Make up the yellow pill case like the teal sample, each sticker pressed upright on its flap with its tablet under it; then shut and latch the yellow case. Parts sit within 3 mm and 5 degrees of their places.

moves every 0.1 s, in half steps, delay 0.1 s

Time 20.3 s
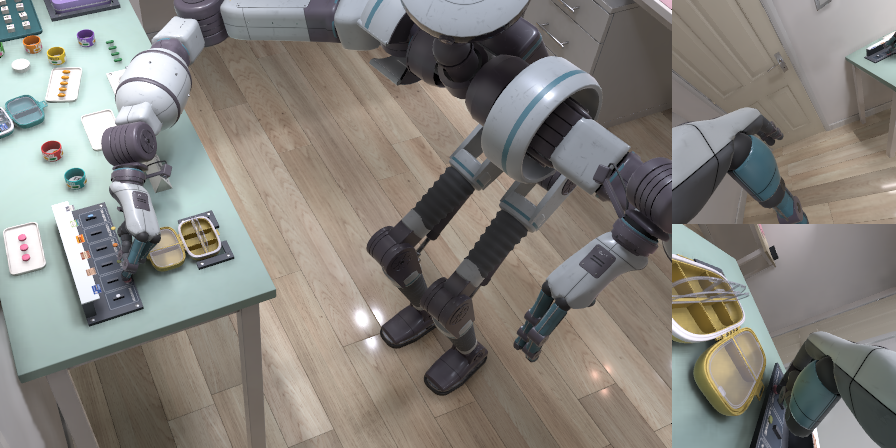C548 R409811490465578449557474422000t530554600i526559653m508554593e432767648 L595746423500600500578499563119t521514652i530370654m506370654e701765456

R499478496503500497500t500501500i500501500
R496478482506500487500
R496482470511500476500
R494486459515498469500
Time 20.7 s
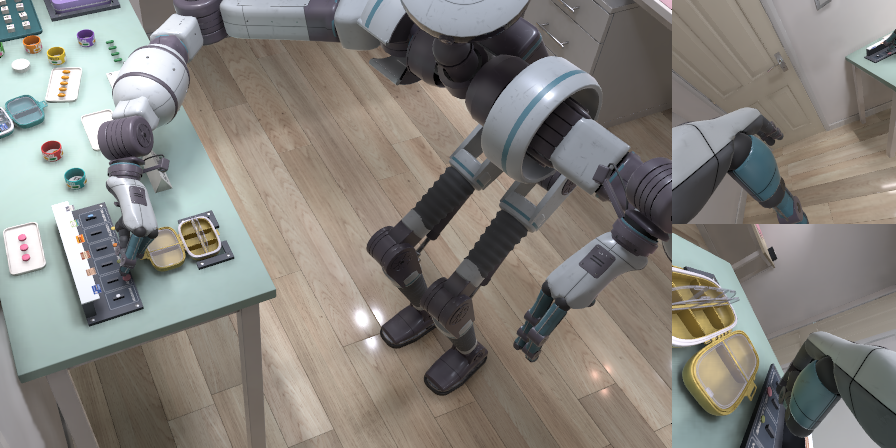C548 R409807489470582451555473421000t530554600i526560654m508554593e430766643 L596746423500600500578499563119t521514652i530370654m506370654e701765456

R493488455517498467500
R493488457516500469500e485490424
R493488463513502473500e489486439
R496494476509500482500
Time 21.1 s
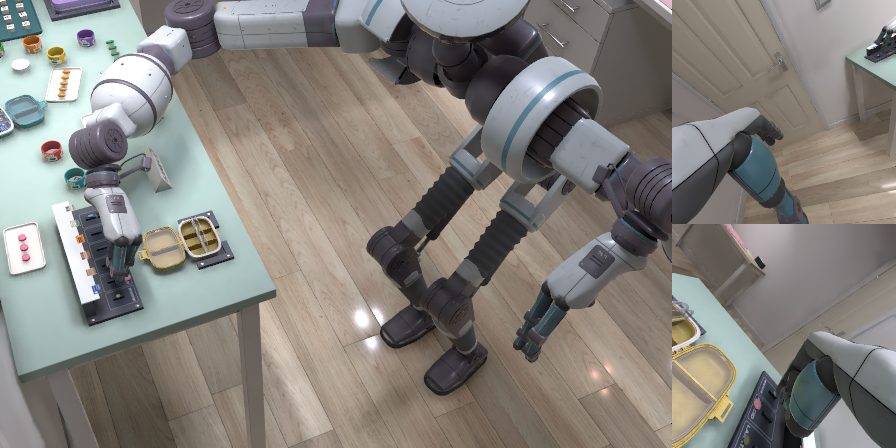C548 R408805480490591460549470418000t530554600i526560654m508554593e427765628 L595746423501600500578499563119t521514652i530370654m506370654e701765456

R499498489504500491500
R499500496503500497500
hold
R500500500
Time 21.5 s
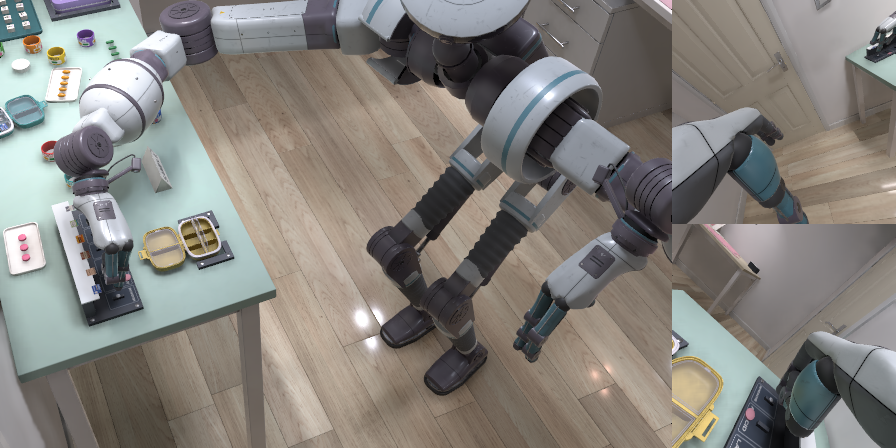C548 R408805478496593464547470417000t530554600i526560654m508554593e427765625 L595746423501600500578499563119t521514652i530370654m506370654e701765456

hold
hold
R496506499
R494514498
R493522496
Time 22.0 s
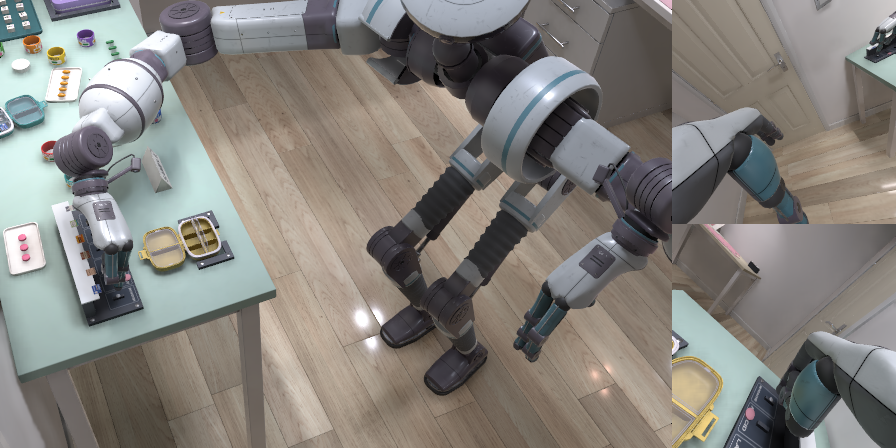C548 R408805478496593464547470417000t530554600i526560654m508554593e427765625 L595746423500600500578499563119t521514652i530370654m506370654e701765456

R493526496
R495522497
R500516500
R505508503
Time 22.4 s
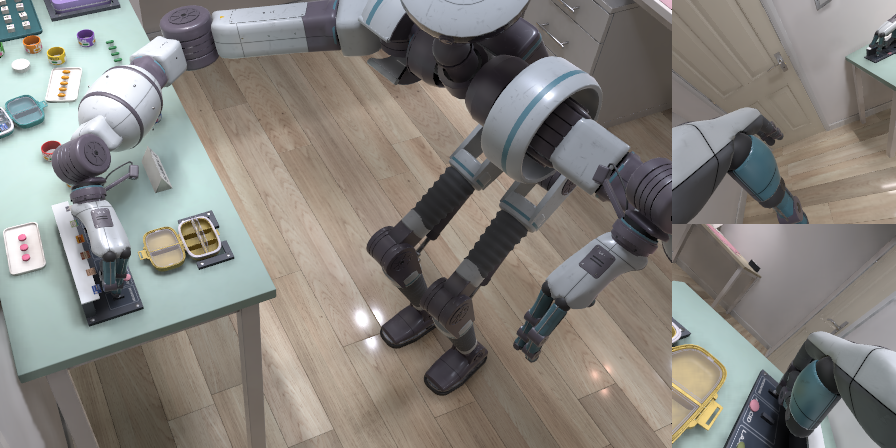C548 R407810477496593464547470417000t530554600i526560654m508554593e427768624 L595746423500600500578499563119t521514652i530370654m506370654e701765456

R511504507
R513502507
R513504506i499502501
R511504505
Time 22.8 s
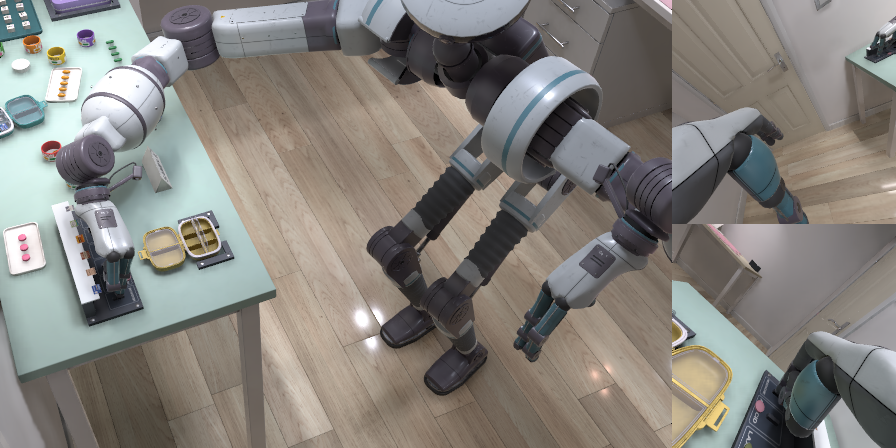C548 R409810479496593464547470417000t530554600i526560654m508554593e428768626 L595746423500600500578499563119t521514652i530370654m506370654e701765456

R511504505
R507506504i499500500
R503506503i500499500
R501506502
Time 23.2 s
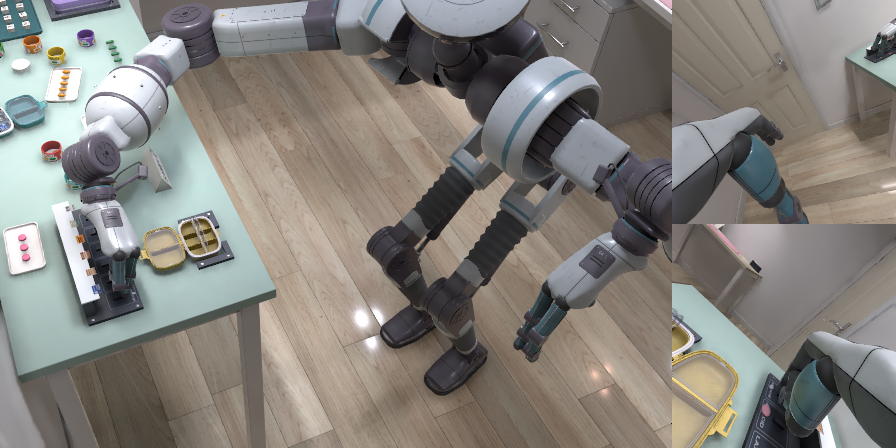C548 R411811479496593464547470417000t530554600i526561654m508554593e428768627 L595746423500600500578499563119t521514652i530370654m506370654e701765456

R502506501
R507506504
R513502506i500498500
R509494504e499488510
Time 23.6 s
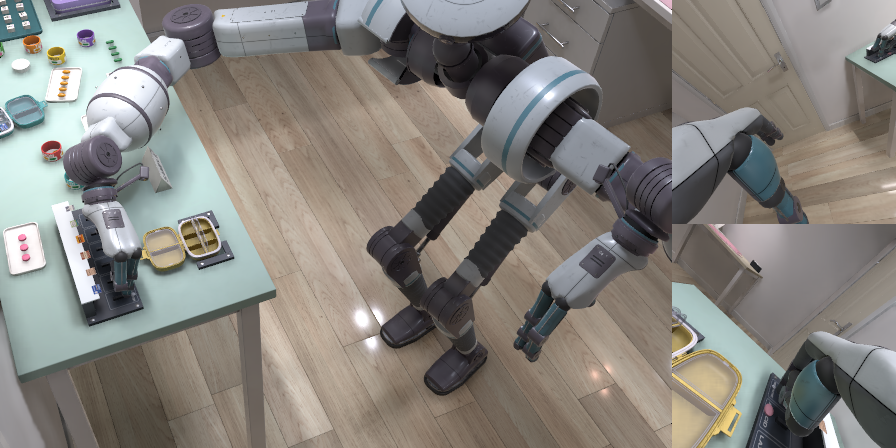C548 R412812480496593464547470417000t530555600i526560654m508554593e428769628 L595746423500600500578499563119t521514652i530370654m506370654e701765456

R504484501i500499500
R500478500500502500500
R501478502504502501500
R503476505511502505500
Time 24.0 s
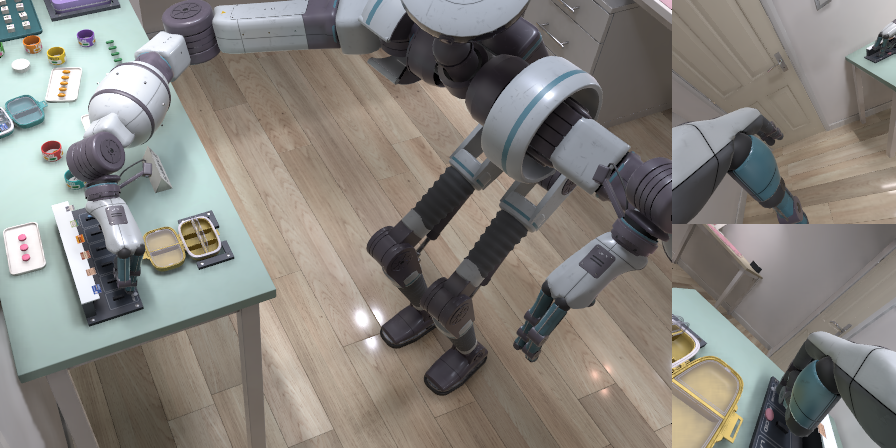C548 R413809481495593464547470417000t530555600i526560654m508554593e428766629 L595746423500600500578499563119t521514652i530370654m506370654e701765456

R506476508516504508500
R509480506518504509500
R505482505516504508500
R503488505511502505500
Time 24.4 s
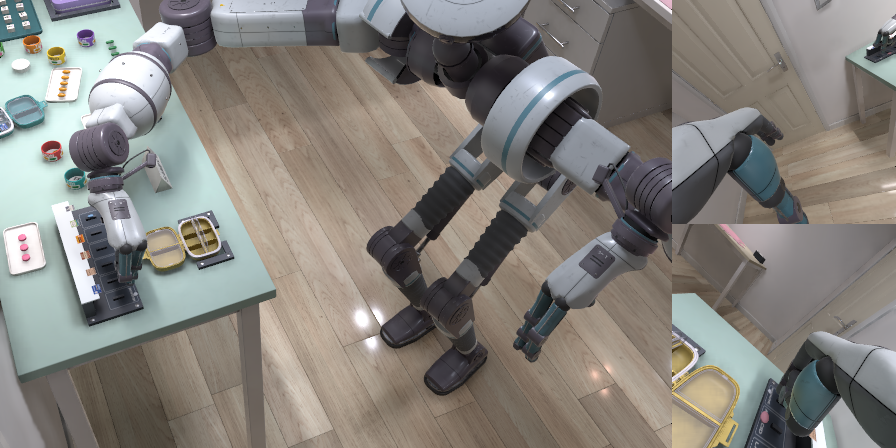C548 R413805482490596474546482413000t530555600i526560654m508554593e426758627 L595746423500600500578499563119t521514652i530370654m506370654e701765456

R501492502506502502500
R499500502504500501500
hold
R500500500
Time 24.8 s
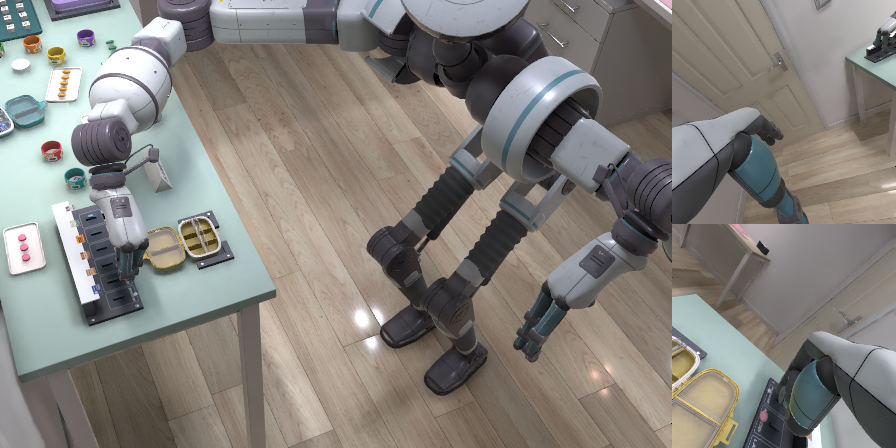C548 R413804483487597479546487412000t530555600i526560654m508554593e426757626 L595746423501600500578499563119t521514652i530370654m506370654e701765456

hold
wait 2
Rt500500502i500503501
Rt499498519i498520504
Rt495478545i496538505
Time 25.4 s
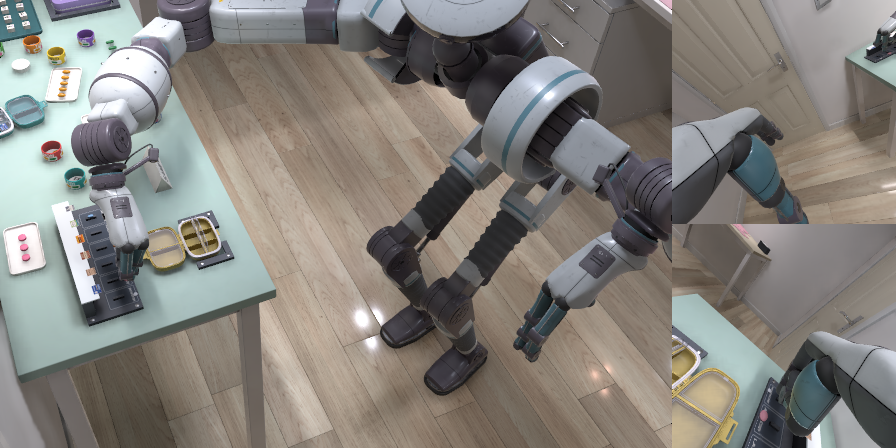C548 R413804483487597479546487412000t530555601i526561654m508554593e426757626 L595746423500600500578499563119t521514652i530370654m506370654e701765456

Rt492444550i496560499
Rt493438533i498548496
Rt496453510i499533494
Rt499477498
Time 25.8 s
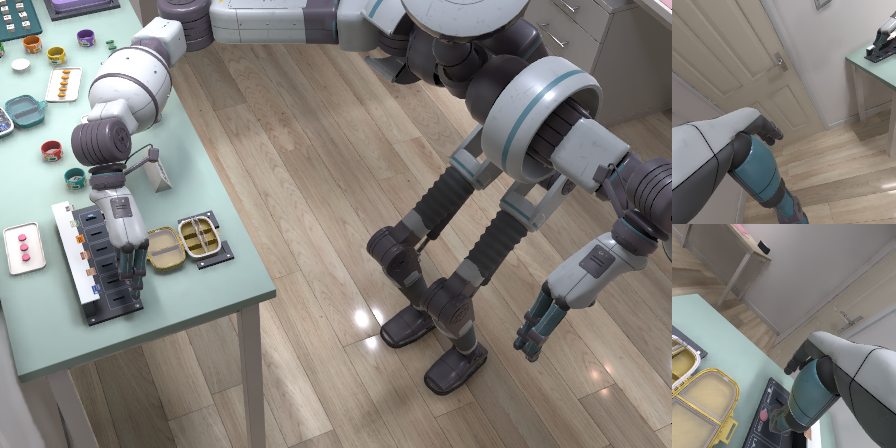C548 R413804483487597479546487412066t522501654i522621655m508554593e426757626 L595746423500600500578499563119t521514652i530370654m506370654e701765456

hold
Ri500501500
hold
R496500507t500508501i500497501
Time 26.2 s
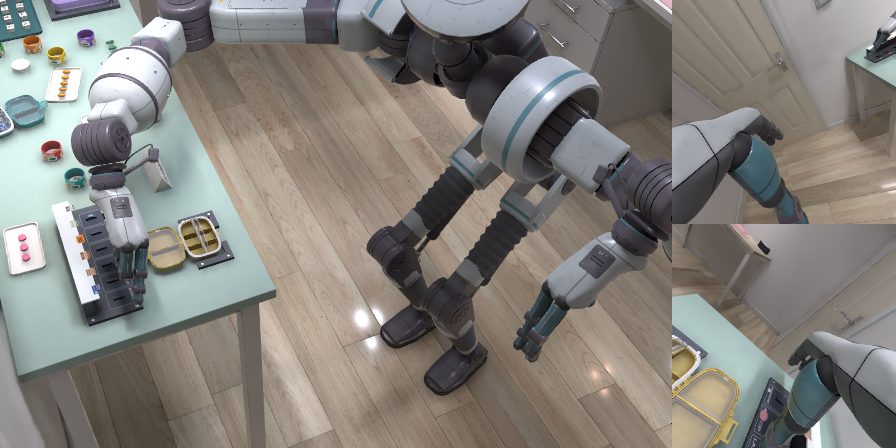C548 R413804483487597479546487412084t522487652i521629653m508554593e426757626 L595746423500600500578499563119t521514652i530370654m506370654e701765456

R486500521t500512501i500495501
R476500537502500499500t500514501i500492501e502492530
R470502550t500512500i500491500
R467502555504498499500t500511500i500493499
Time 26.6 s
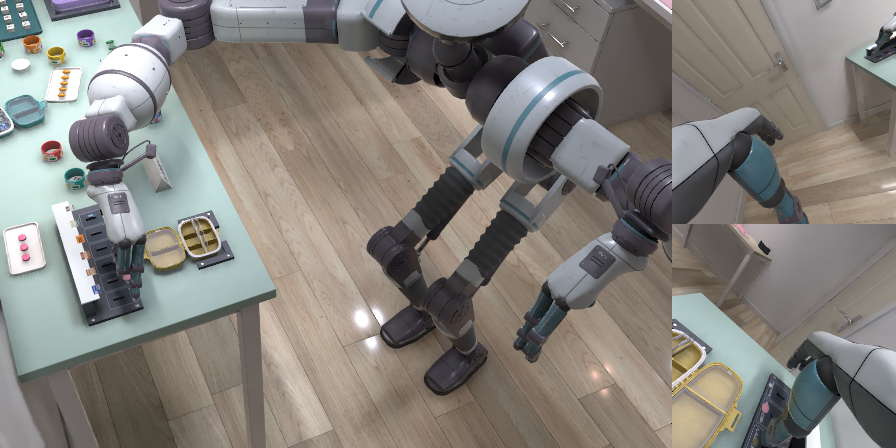C548 R410804488488597479546487412066t522500653i521618656m508554593e426756631 L595746423500600500578499563119t521514652i530370654m506370654e701765456

R467504555504498499500t500510499i500495498
R465502553504498499500t500510495i500494499
R467502553504500499500t501511488i500492500e506494533
R465502555504500499500t502512482i500490496e506490533
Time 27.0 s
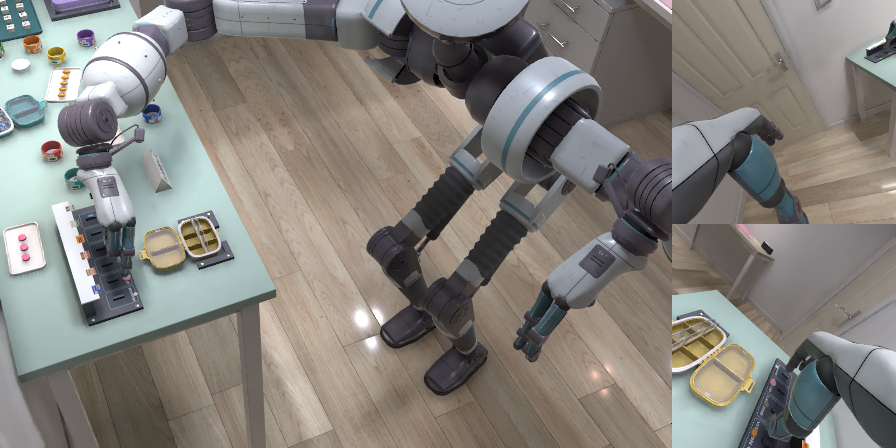C548 R404804499489598482547489412048t522513651i521610654m508554593e428756638 L595746423500600500578499563119t521514652i530370654m506370654e701765456

R467502555504498499500t502507488i501490491
R467504555505498497500t501506491i502490486
R467502553t501507496i503491484
R465502553504500499500t500509497i502491489
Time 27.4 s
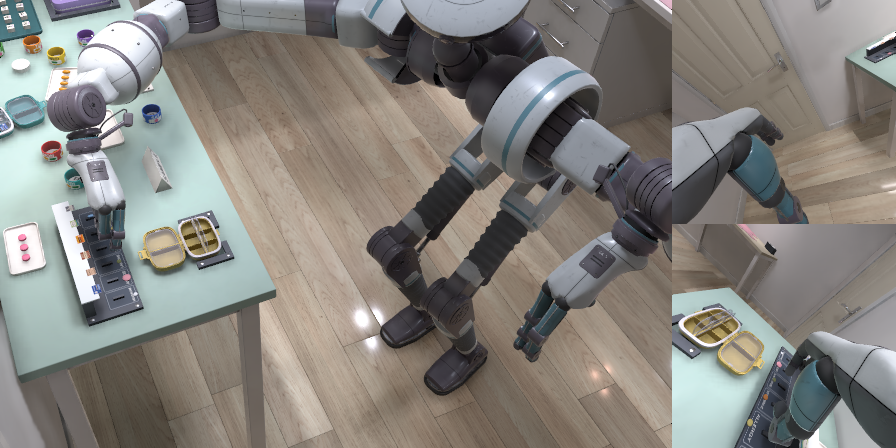C548 R397805511490598484547491412030t524524635i523596643m508554593e429756645 L595746423500600500578499563119t521514652i530370654m506370654e701765456

R465502555506500500500t500511499i502491495
R467500553t500505500i501490499e506490524
R467500553504498499500i501489500e506488524
R468502551504498499500t500502500i501490500
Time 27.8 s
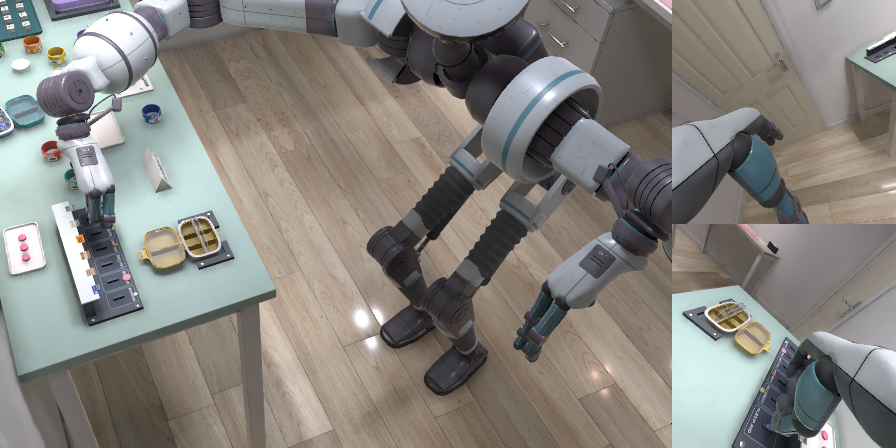C548 R390805522490599487547493412015t524534633i525584635m508554593e431755650 L595746423500600500578499563119t521514652i530370654m506370654e701765456

R469508548504498499500t500505500i501495500
R472512536t500498499i500498499
R479518517502500499500t500505497i501492496m500500497
R487520503t500499500i500499500m500501500
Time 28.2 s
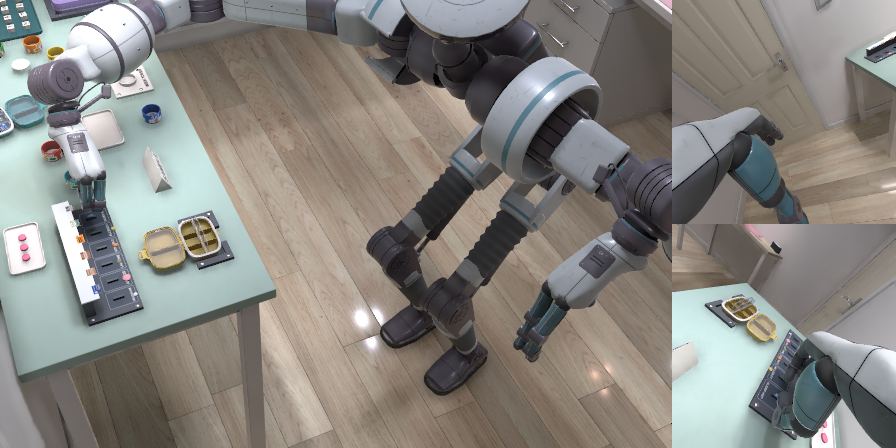C548 R384807531491599488548494413009t524536633i526577635m508554593e431755652 L595746423500600500578499563119t521514652i530370654m506370654e701765456

R489520495t500502501m500500501
R493516496t499502501
Rt500502500i500498500
Rt501508497i502491497m500500497
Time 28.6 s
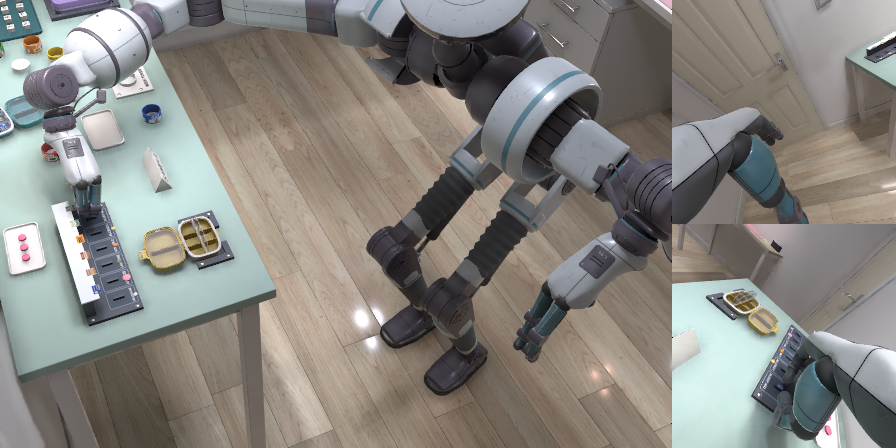C548 R382810530492599489549495413006t524538633i527576635m508554593e431757650 L595746423500600500578499563119t521514652i530370654m506370654e701765456

Rt500502500i500500501m500501500
Ri499503501m500500501
Rm500500502
hold
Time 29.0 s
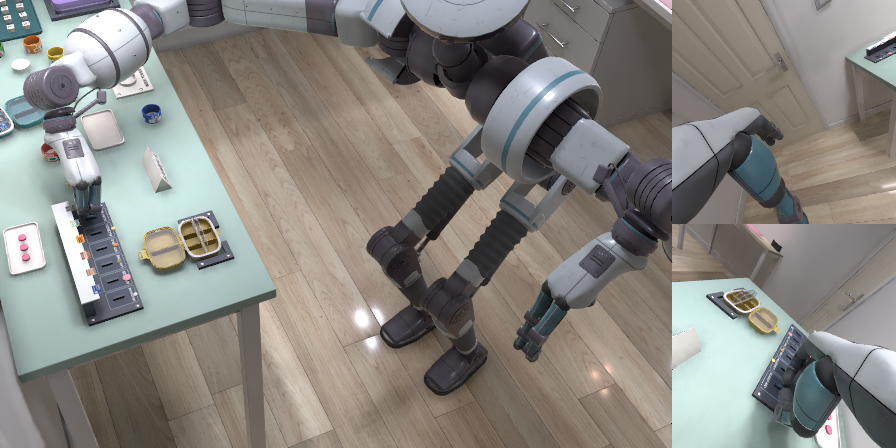C548 R382810530491599489548495413003t524542633i527574635m508555593e431757651 L595746423500600500578499563119t521514652i530370654m506370654e701765456

hold
R502506492
R505514483501500498500
R505520481
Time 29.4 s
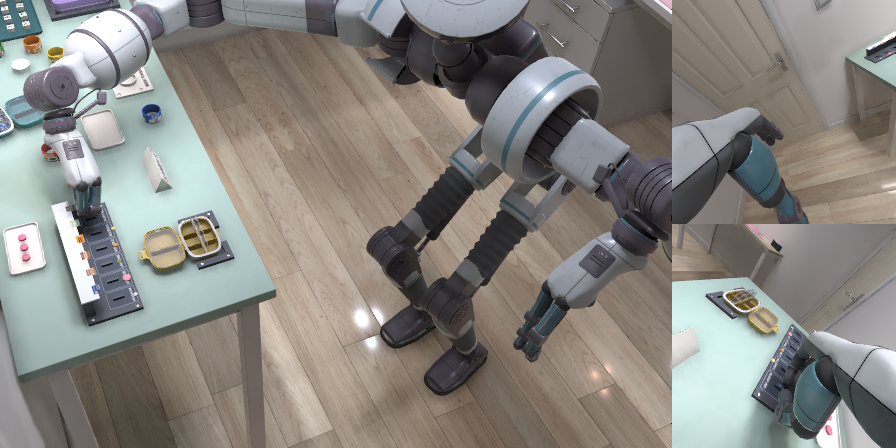C548 R383811529492599489548495413004t524541633i526576635m508554593e431757649 L595746423500600500578499563119t521514652i530370654m506370654e701765456

R504520486
R502516492
R499512496
R499508498
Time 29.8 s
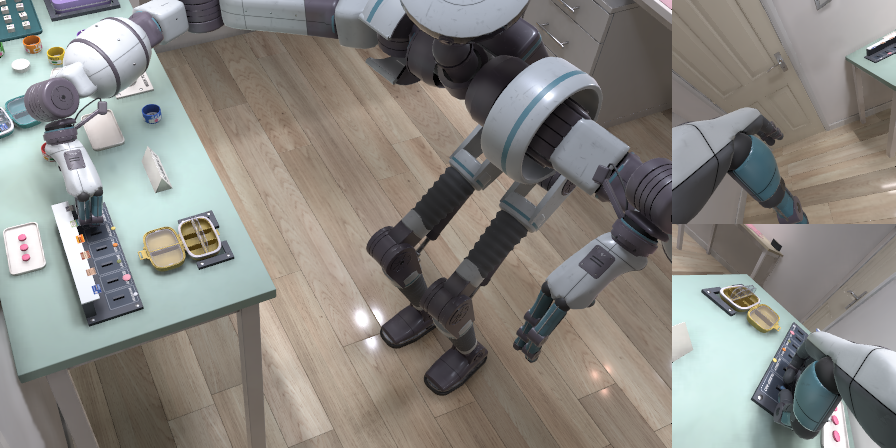C548 R383815527492599489548494413004t524541633i526576635m508554593e430759648 L595746423500600500578499563119t521514652i530370654m506370654e701765456

Re499494498
hold
R499498502
hold
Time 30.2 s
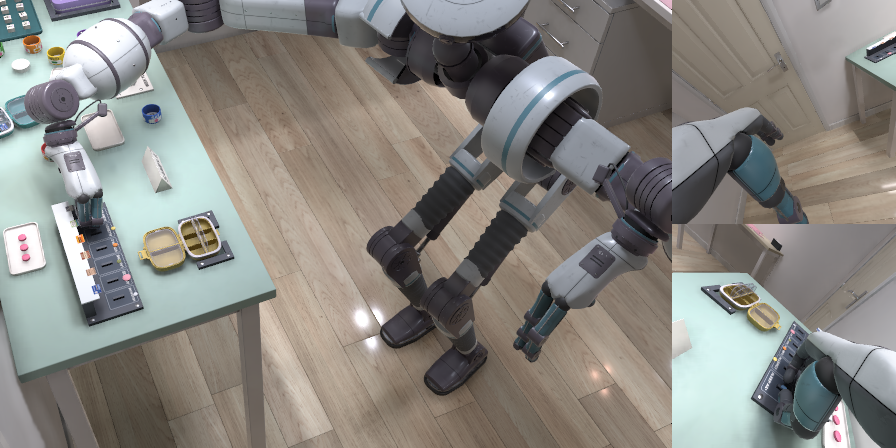C548 R383815527492599489548495413004t524541633i526576635m508554593e430758647 L595746423500600500578499563119t521514652i530370654m506370654e701765456

hold
hold
Rt500503500i500498500
Rt500506500i501495500
hold
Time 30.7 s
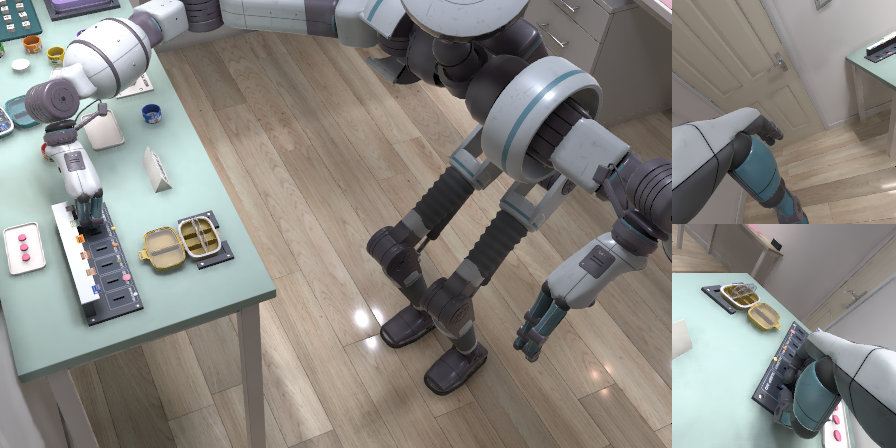C548 R383815527492599489548495413000t524543633i527574635m508554593e430758648 L595746423500600500578499563119t521514652i530370654m506370654e701765456

Rt500504500i501495500
Rt500503500i500495500
Rt500503500i500495500
Rt500503500i500496500
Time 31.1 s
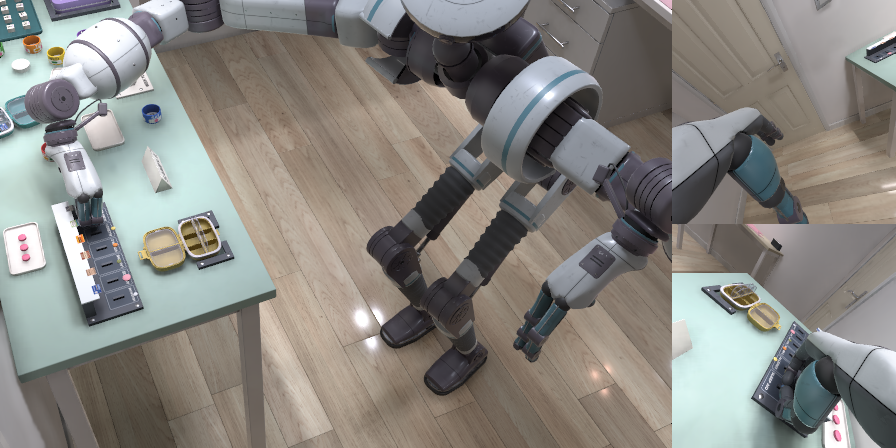C548 R383815527492599489548494413000t524548633i527568636m508554593e430758648 L595746423500600500578499563119t521514652i530370654m506370654e701765456

Rt500499499i500499499m500500499
Rm500500498
Rm500500497
R500500500t500501500
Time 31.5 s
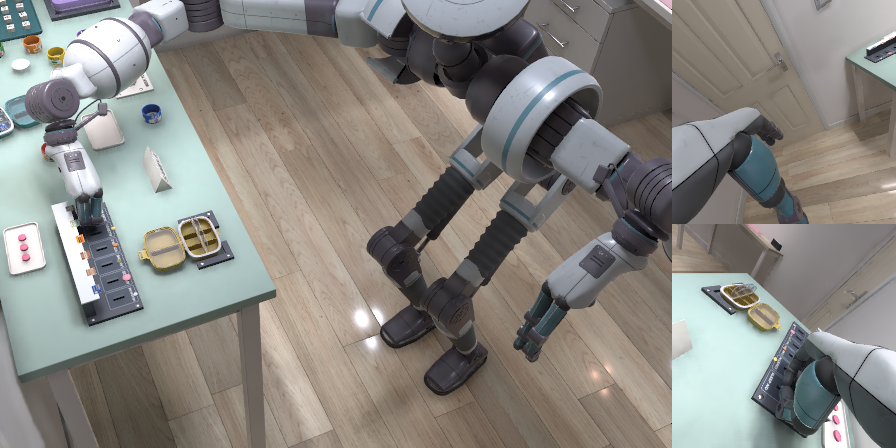C548 R383815527492599489548495413000t524546633i528567635m508555591e430758648 L595746423500600500578499563119t521514652i530370654m506370654e701765456

R500496500m500500498
hold
R500494500
R500492500
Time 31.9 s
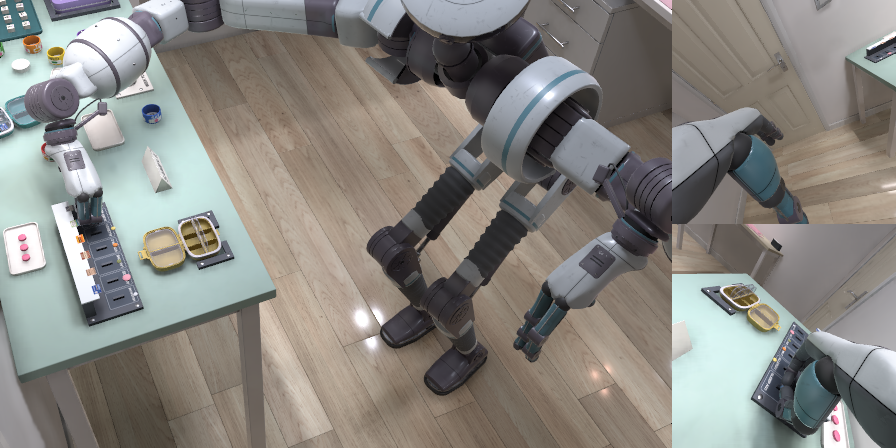C548 R383815527492599489548495413000t524547633i527568635m509555590e430758648 L595746423500600500578499563119t521514652i530370654m506370654e701765456

R501486502t501501500
R501484502
R501488502
R500496500
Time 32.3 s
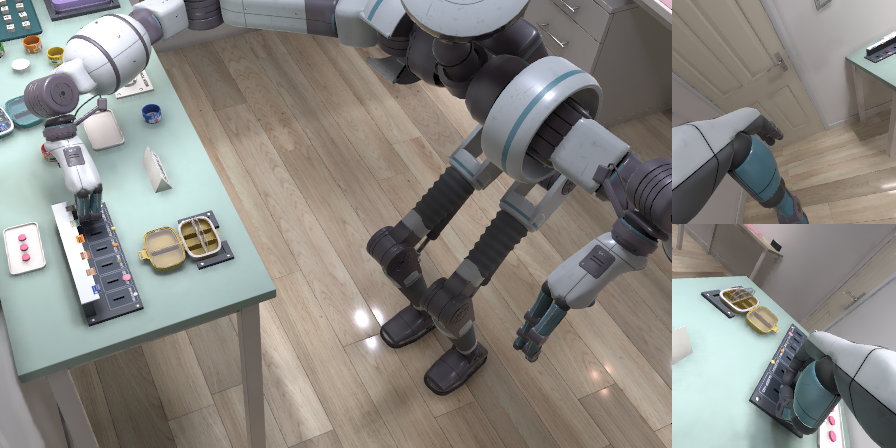C548 R383812527492599489548494413000t524547633i527568635m509555590e430757648 L595746423500600500578499563119t521514652i530370654m506370654e701765456

hold
hold
R528488510
R559478513
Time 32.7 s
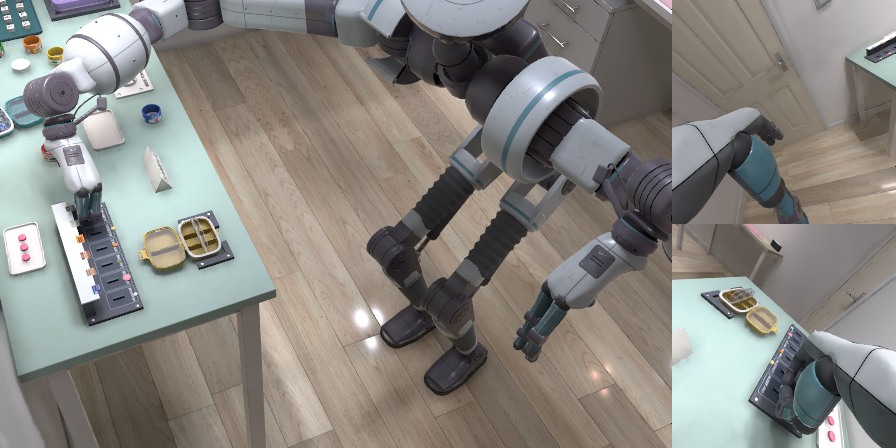C548 R385811528492599490548494413000t524547633i527568635m509555590e431757649 L595746423501600501578499563119t521514652i530370654m506370654e701765456

R587478500503504497500e512484540
R603490480506508493500e506486522
R611500463506510491500e502490509
R610504459504512493500e501496504
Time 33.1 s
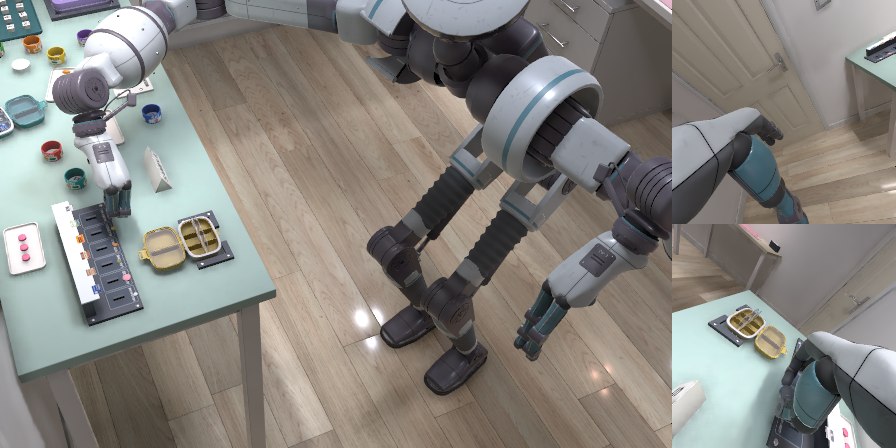C548 R404808525495600493544496410000t524547633i527568635m509555590e432754655 L596746423500600500578499563119t521514652i530370654m506370654e701765456

R608504458504512493500e498500493
R608502458504510493500e495498486
R604502459504510493500e493498480
R594502465504510493500e493496480
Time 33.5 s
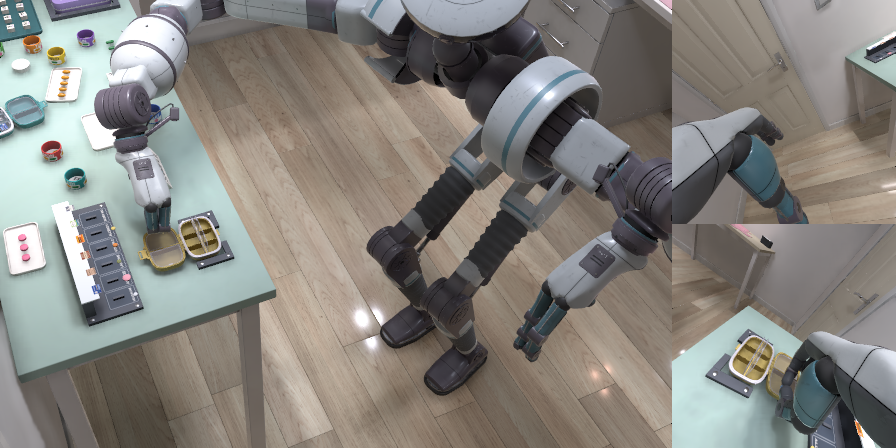C548 R426809517498600497536497407000t524547633i527568635m509555590e431754653 L595746423501600500578499563119t521514652i530370654m506370654e701765456

R572506478502506494500e496500491
R546508491
R520506501
R506502502
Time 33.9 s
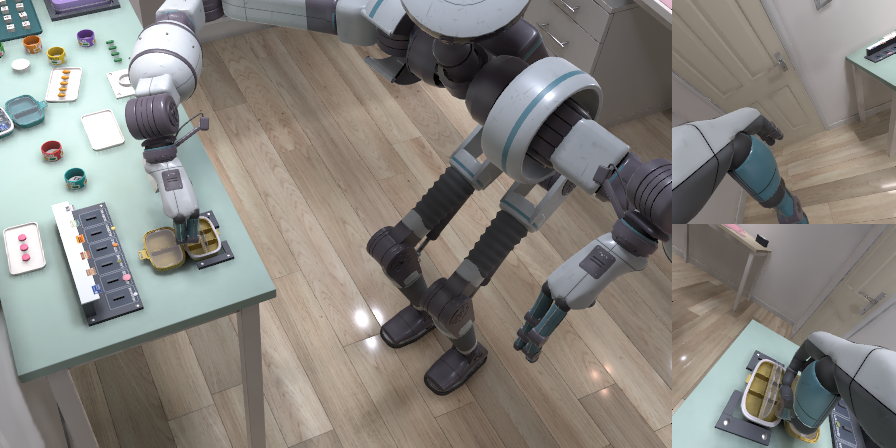C548 R437810514500600497534497406000t524547633i527568635m509555590e431754651 L595746423500600500578499563119t521514652i530370654m506370654e701765456

hold
hold
R500500500
hold
hold
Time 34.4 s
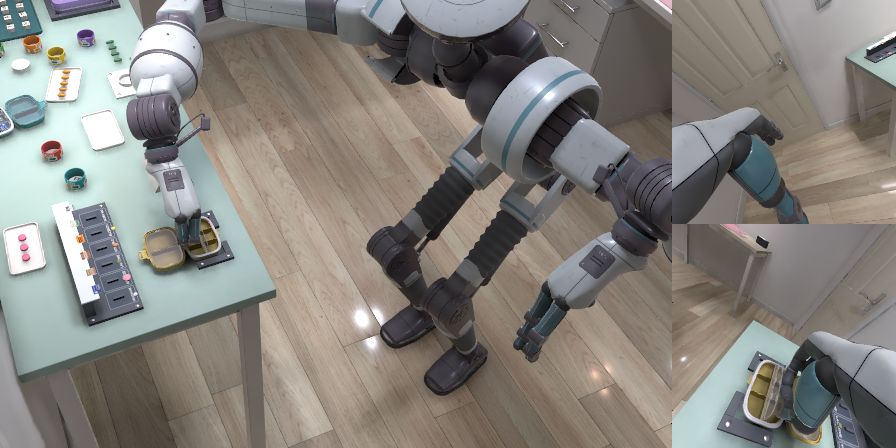C548 R437810514501600497534497406000t524547633i527568635m509555590e431754652 L595746423500600500578499563119t521514652i530370654m506370654e701765456

R500508500
R501516498
R501520498
R501516498
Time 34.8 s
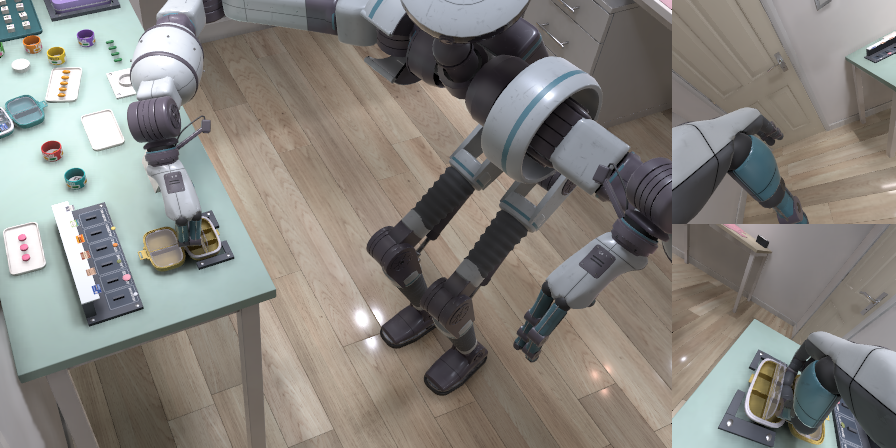C548 R437813514501600497534497406000t524547633i527568635m509555590e431755651 L595746423500600500578499563119t521514652i530370654m506370654e701765456

hold
hold
hold
Rt500500499
R500502500t500500499
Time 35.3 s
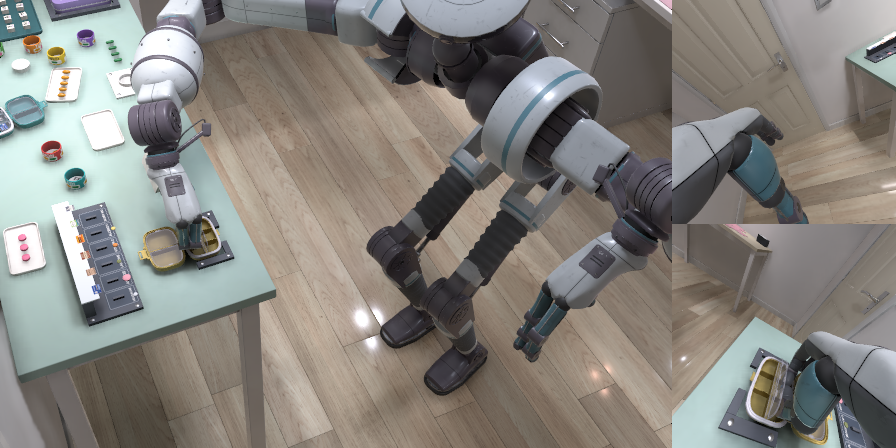C548 R437814514501600497534497406000t524547633i527568635m509555590e431755651 L595746423500600500578499563119t521514652i530370654m506370654e701765456

Rt500499500i500501500
hold
Rt500499500i500502500
Rt500496500i499505500m500500501
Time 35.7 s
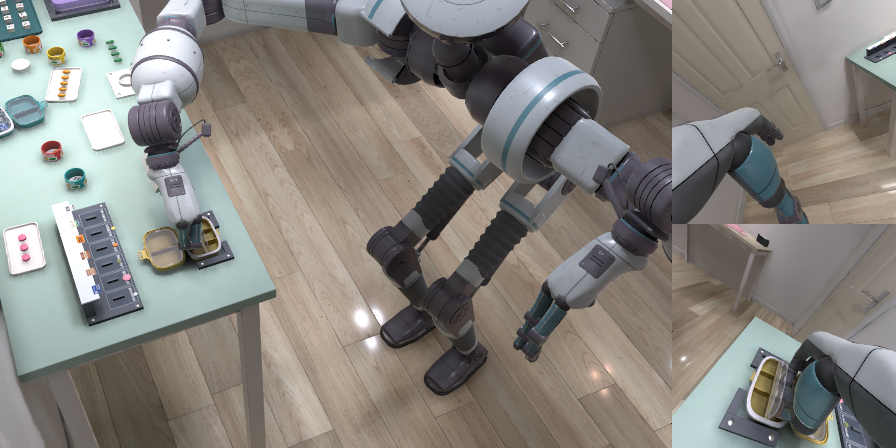C548 R437814514501600497534497406000t524547633i527568635m509555590e431755651 L595746423500600500578499563119t521514652i530370654m506370654e701765456

Rt500494500i499507500m500500502
hold
Rm500500502
hold
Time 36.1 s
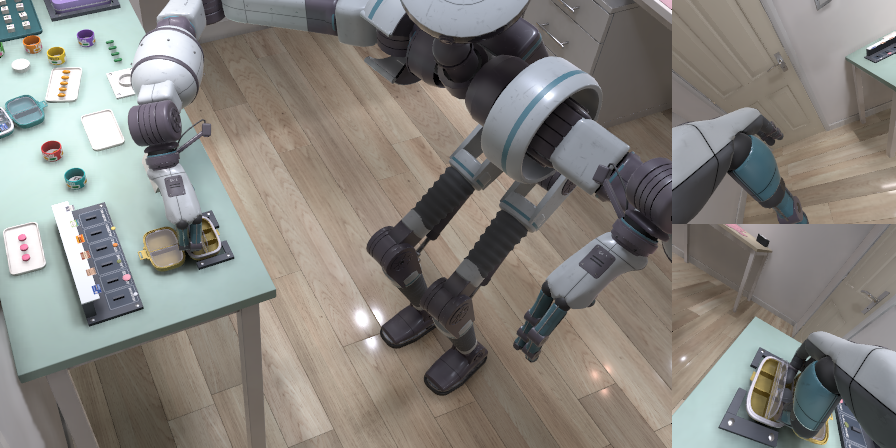C548 R437814514501600497534497406003t524541633i527575635m509555591e431755651 L595746423500600500578499563119t521514652i530370654m506370654e701765456

R500496500m500500501
R498482499
R490468499
R464468509
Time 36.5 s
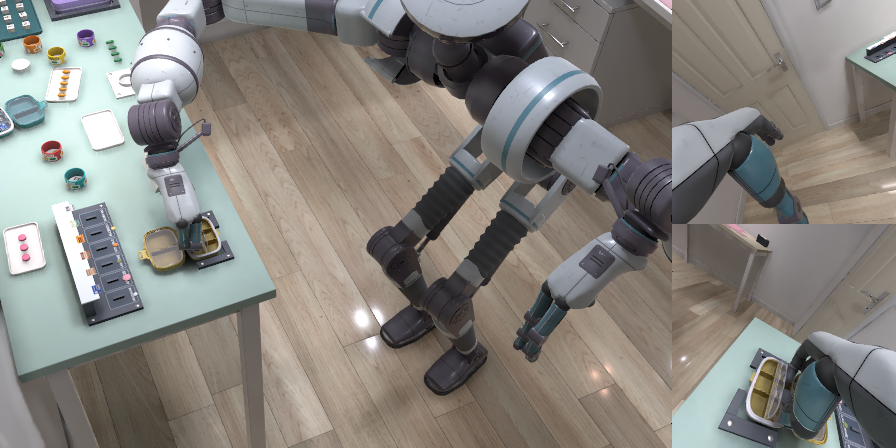C548 R437812514501600497534497406004t524540633i527576635m509554592e431755651 L595746423500600500578499563119t521514652i530370654m506370654e701765456

R437478519e502488509
R410486528e503490511
R398490533e502494507
R391494535e502500507
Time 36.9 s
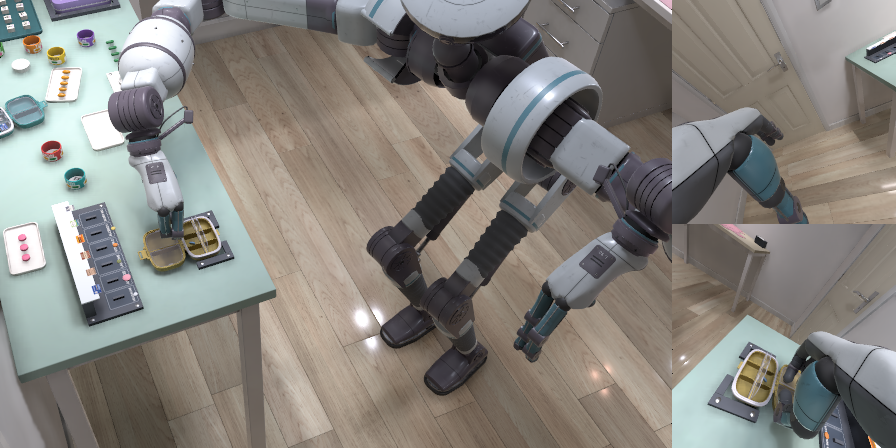C548 R426808517501600497534497406004t524540633i527576635m509554592e431753653 L595746423500600500578499563119t521514652i530370654m506370654e701765456

R394498534e500502500
R399510523e497506489
R412526514
R437530504
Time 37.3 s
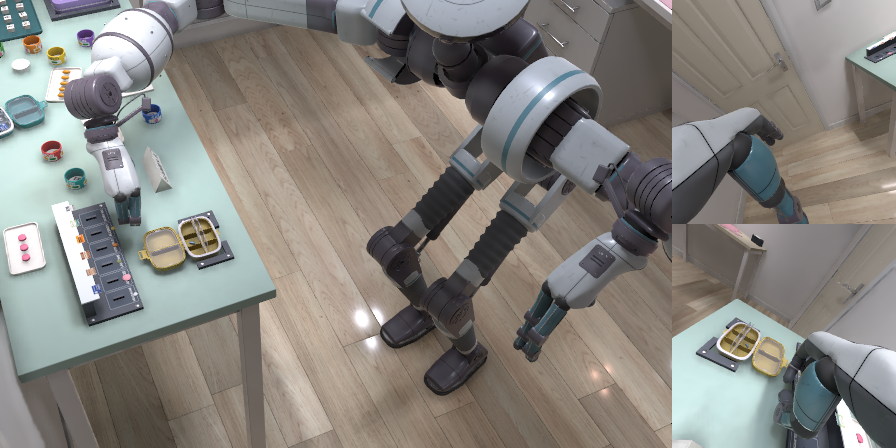C548 R402808524501600497534497406004t524540633i527576635m509554592e431754652 L595746423500600500578499563119t521514652i530370654m506370654e701765456

R461524500
R482512497
hold
hold
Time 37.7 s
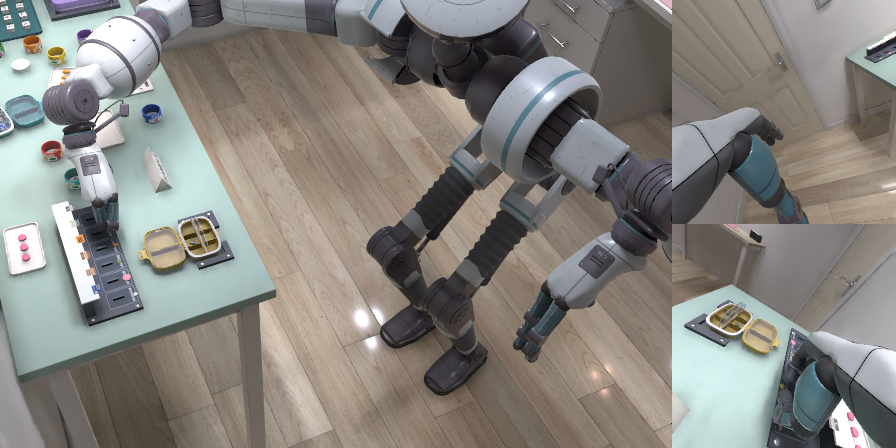C548 R395812524501600497534497406004t524540633i527576635m509554592e430756649 L595746423500600500578499563119t521514652i530370654m506370654e701765456

R502500501
hold
hold
hold
R504506491t500499500i500502500
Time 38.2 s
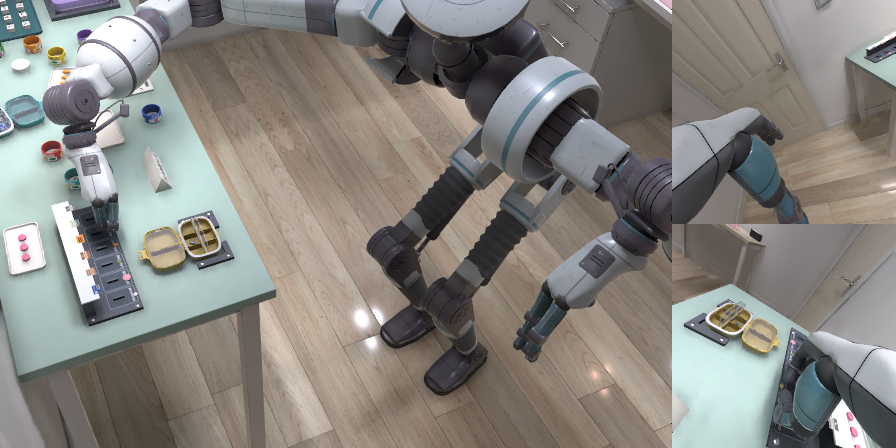C548 R395812524501600497534497406004t524540633i527576635m509554592e430756649 L595746423500600500578499563119t521514652i530370654m506370654e701765456

R507514483
R508518484
R505518489
R502516494
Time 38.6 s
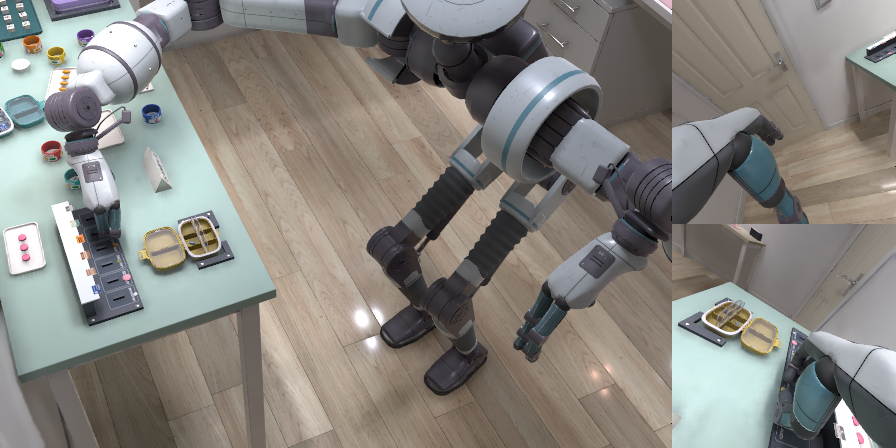C548 R396815521501600497534497406006t524540633i527578635m509554592e430757647 L595746423500600500578499563119t521514652i530370654m506370654e701765456

R501514498
R500508500
hold
hold
Rt500503500i500497500
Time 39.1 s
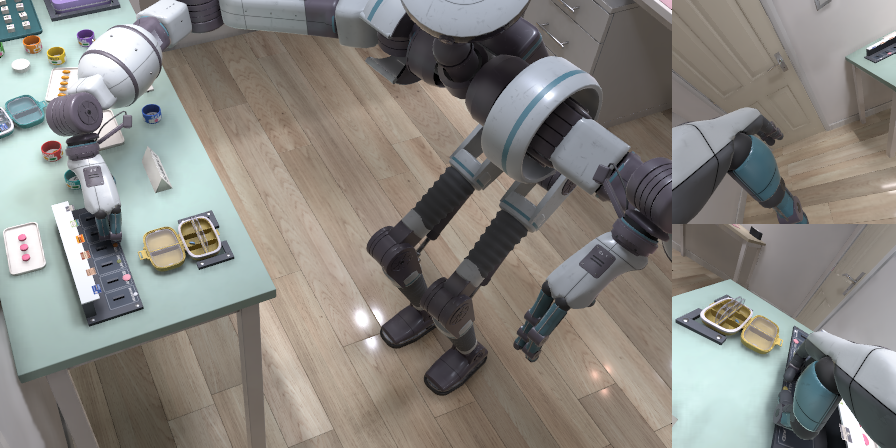C548 R396817521501600497534497406006t524540633i527577635m509554592e430758647 L595746423500600500578499563119t521514652i530370654m506370654e701765456

Rt500505501i500496501
Ri500496501
Ri501495500
Rt500503500i501495500
Rt500503500i501495500
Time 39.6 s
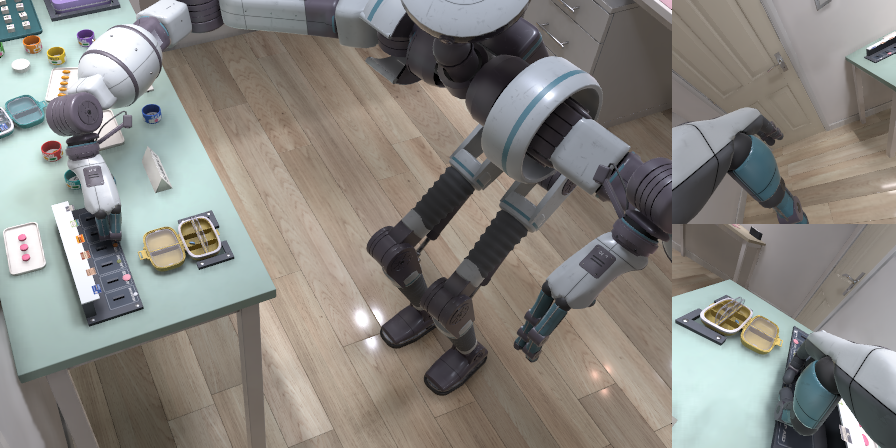C548 R396817521501600497534497406000t524544633i527572635m509554592e430758647 L595746423500600500578499563119t521514652i530370654m506370654e701765456

Rt500503500i500495500
Rt500503500i500495500
Rt500499500i500499500
Rt500500499i500500499m500500499
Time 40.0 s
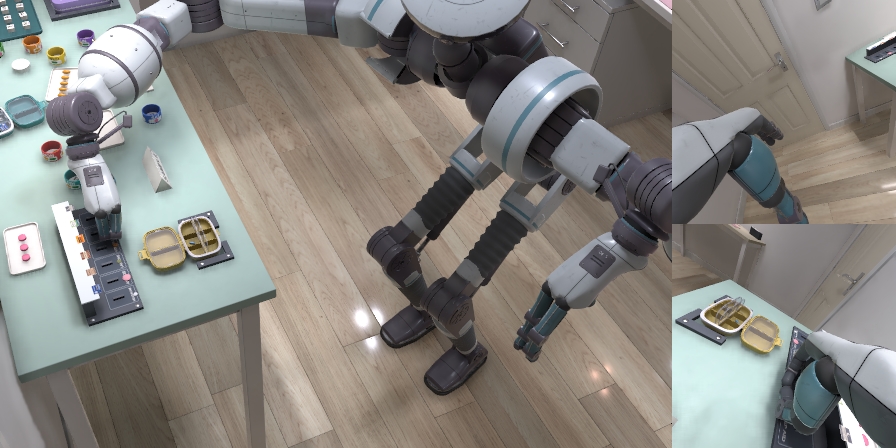C548 R397817521501600497534497406000t524546634i527568636m509554592e430758647 L596746423500600500578499563119t521514652i530370654m506370654e701765456

Rm500500498
Rm500500497
R499500502
hold
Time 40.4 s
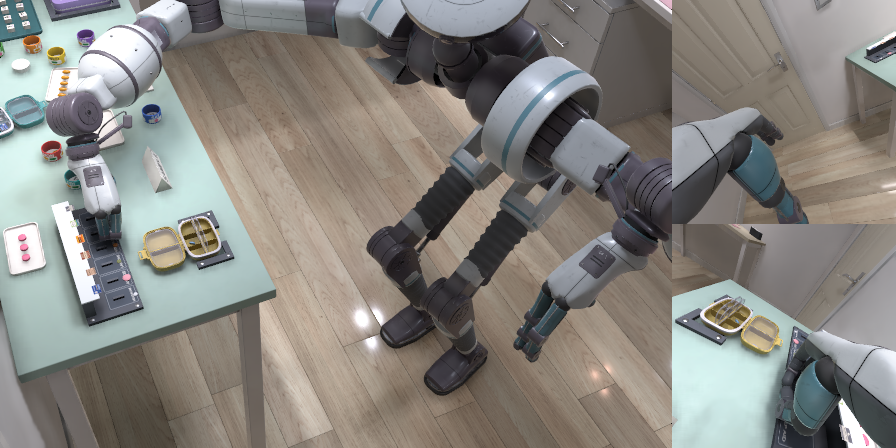C548 R396817521501600497534497406000t524546633i527568635m509555590e430758647 L595746423500600500578499563119t521514652i530370654m506370654e701765456

R500496500
R500494500
R500488500
R500484500
R500486500e499488502
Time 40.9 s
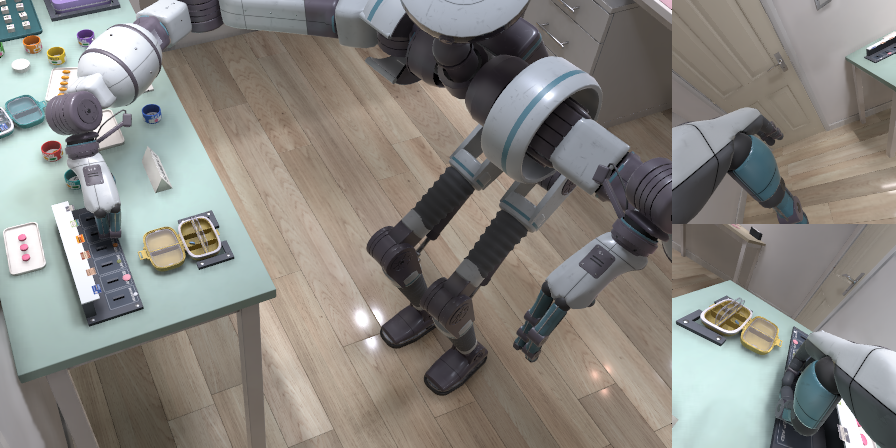C548 R396815521501600497534497406000t524546633i527568635m509555590e430757647 L595746423500600500578499563119t521514652i530370654m506370654e701765456

hold
R500498500
hold
hold
R522484510
